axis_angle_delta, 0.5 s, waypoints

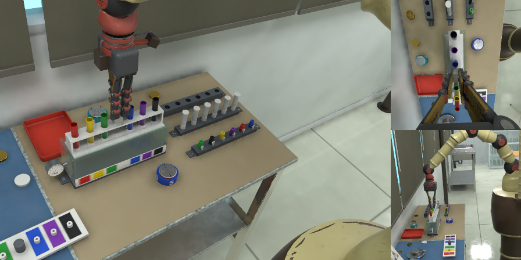R 629 241 193, -1 -1 -100, -99 -16 1, 13. Camera 0 447 782, 59 -41 -69, -43 -89 16

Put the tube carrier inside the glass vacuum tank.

position: 0.0 0.0 -3.0; rotation: -0.53 0.84 0.04 0.1; gripper: 0.7
